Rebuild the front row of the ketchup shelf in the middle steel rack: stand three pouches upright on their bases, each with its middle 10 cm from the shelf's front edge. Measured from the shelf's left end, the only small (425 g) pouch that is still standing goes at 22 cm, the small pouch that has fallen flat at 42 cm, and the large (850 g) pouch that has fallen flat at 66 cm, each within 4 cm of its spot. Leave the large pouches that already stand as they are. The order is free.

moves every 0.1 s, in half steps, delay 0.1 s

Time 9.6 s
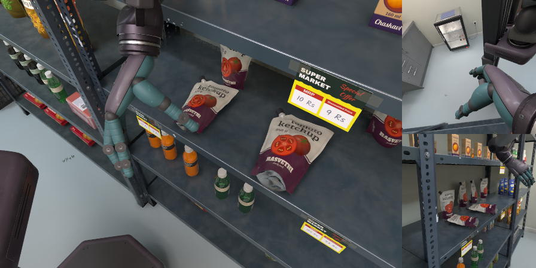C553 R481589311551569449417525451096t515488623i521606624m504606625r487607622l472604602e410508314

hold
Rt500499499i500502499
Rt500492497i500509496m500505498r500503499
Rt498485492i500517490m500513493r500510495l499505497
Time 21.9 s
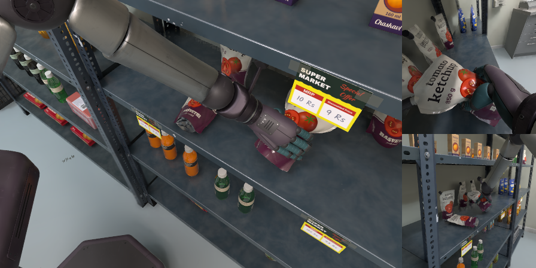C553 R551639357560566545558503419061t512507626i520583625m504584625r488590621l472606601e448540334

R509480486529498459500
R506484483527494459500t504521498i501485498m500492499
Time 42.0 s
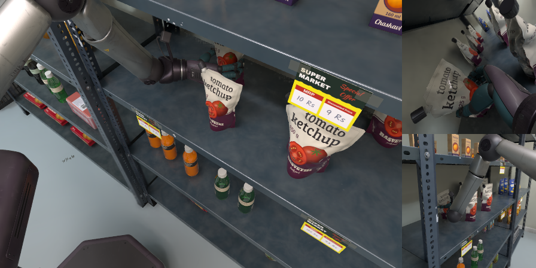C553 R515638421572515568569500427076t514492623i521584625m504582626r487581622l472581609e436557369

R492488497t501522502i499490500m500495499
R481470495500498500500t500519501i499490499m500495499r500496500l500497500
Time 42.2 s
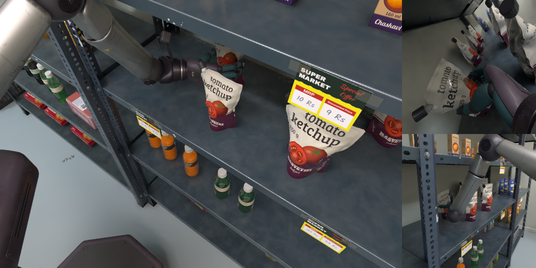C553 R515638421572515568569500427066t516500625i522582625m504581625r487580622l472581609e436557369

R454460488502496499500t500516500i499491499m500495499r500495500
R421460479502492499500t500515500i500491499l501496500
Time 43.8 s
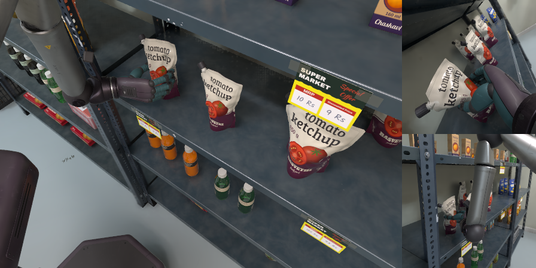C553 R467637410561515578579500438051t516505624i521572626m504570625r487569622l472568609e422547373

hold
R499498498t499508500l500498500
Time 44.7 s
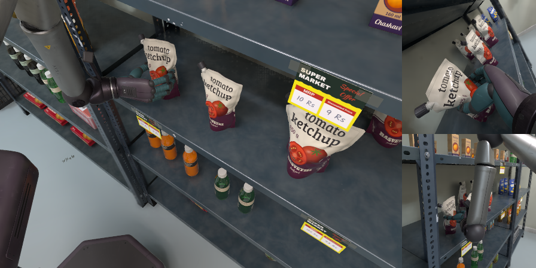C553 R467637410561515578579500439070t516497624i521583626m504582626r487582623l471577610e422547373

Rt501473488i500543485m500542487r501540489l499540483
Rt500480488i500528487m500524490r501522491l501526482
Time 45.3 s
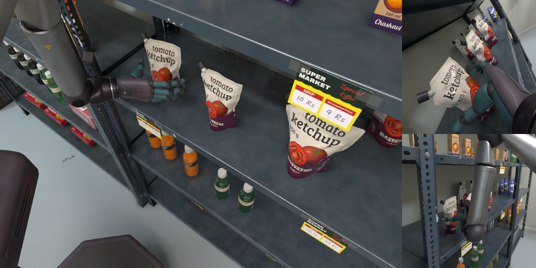C553 R467637410561515578579501439096t515467610i521626610m504626612r487626609l471621589e422547373

R465492454499500503500
R448482428495500504500
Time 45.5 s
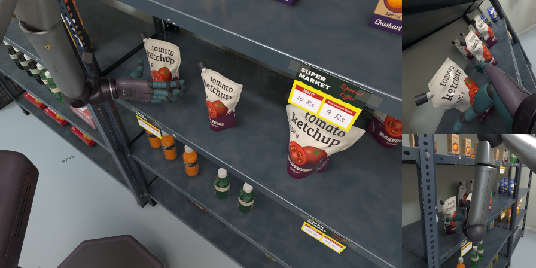C553 R465637407561515578579501439096t515467610i521625610m504626612r487627608l471622588e422546373

R442474413492500507500
R448464400487500510500
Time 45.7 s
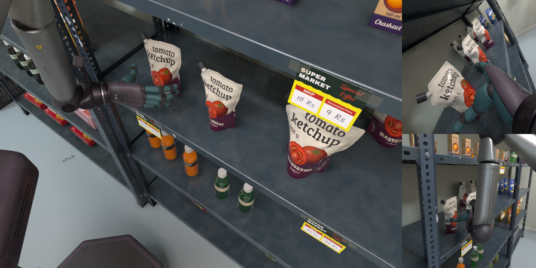C553 R460635400560518578579501439096t515467610i521625610m504626612r487627608l471622588e421543371

R457456390482500514500
R467448382477500518500
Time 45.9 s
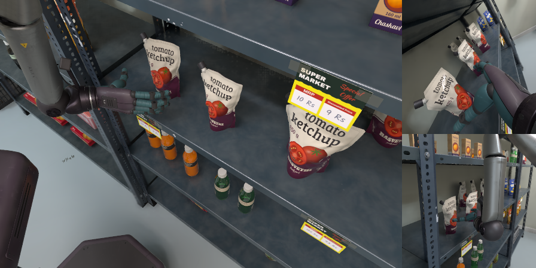C553 R457633394560522577579501439096t515467610i521625610m504626612r487627608l471622588e420540370

R470444379474500521500
R477454404479500517500
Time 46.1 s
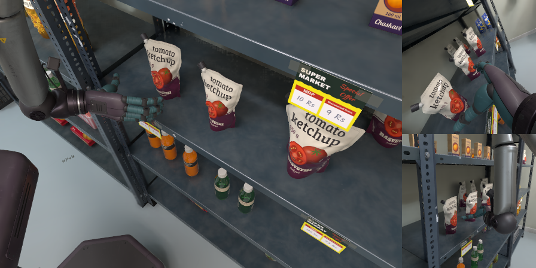C553 R454628381558533575579501439096t515467610i521625610m504626612r487627608l471622588e416528359

R486474443
hold
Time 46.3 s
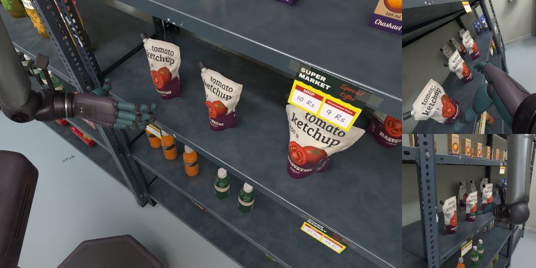C553 R452625374556539573579501439096t515467610i521625610m504626612r487627608l470622588e413521352

hold
hold
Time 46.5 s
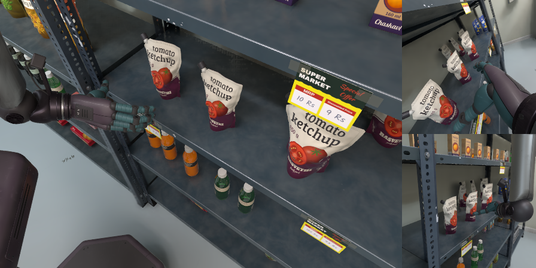C553 R452625374556540573579501439096t515467610i521625610m504626612r487627608l470622588e413521352

hold
R499498498
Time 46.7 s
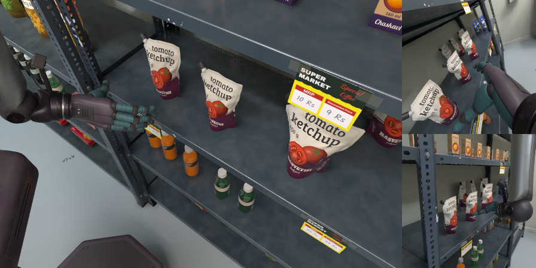C553 R452625374556540573579501439096t515467610i521625610m504626612r487627608l470622588e413521352

hold
hold
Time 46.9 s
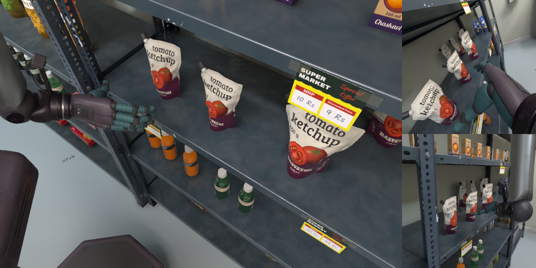C553 R452625374556540573579501439096t515467610i521625610m504626612r487627608l470622588e413521352

hold
hold
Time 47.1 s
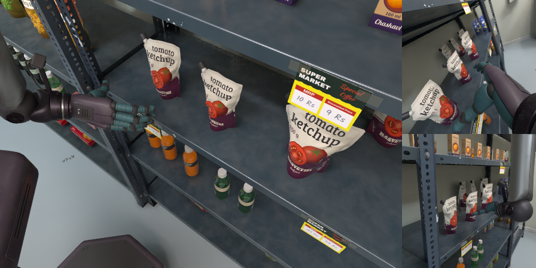C553 R452625374556540573579501439096t515467610i521625610m504626612r487627608l470622588e413521352

hold
hold
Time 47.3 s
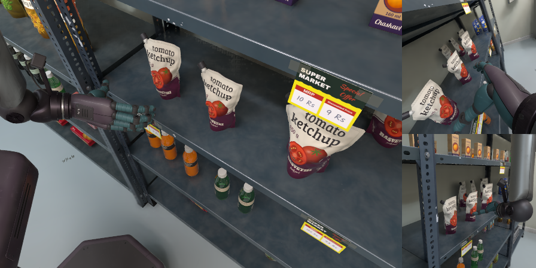C553 R452625374556540573579501439096t515467610i521625610m504626612r487627608l470622588e413521352

hold
hold
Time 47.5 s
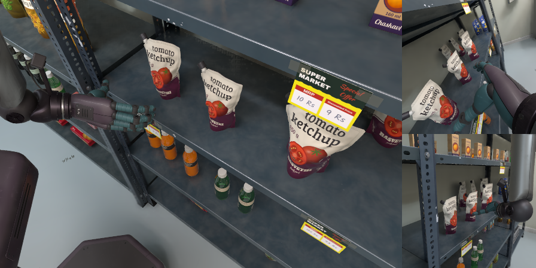C553 R452625374556540573579501439096t515467610i521625610m504626612r487627608l470622588e413521352

hold
hold
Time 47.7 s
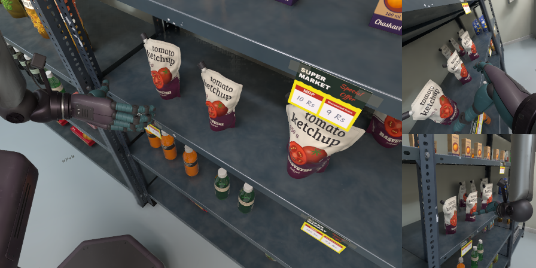C553 R452625374556540573579501439096t515467610i521625610m504626612r487627608l470622588e413521352

hold
hold
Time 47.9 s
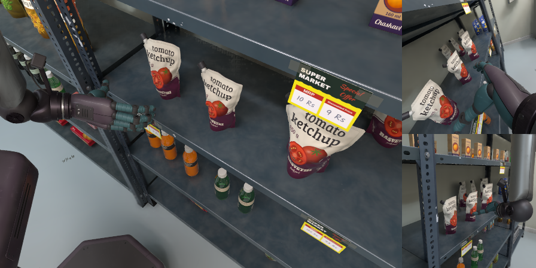C553 R452625374556540573579501439096t515467610i521625610m504626612r487627608l470622588e413521352

hold
hold
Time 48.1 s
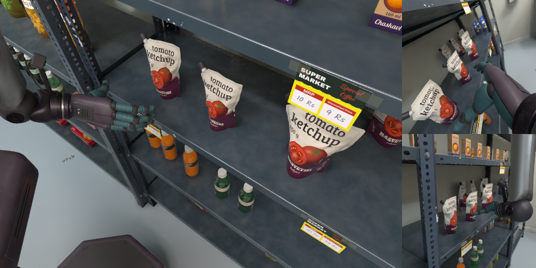C553 R452625374556540573579501439096t515467610i521625610m504626612r487627608l470622588e413521352

done
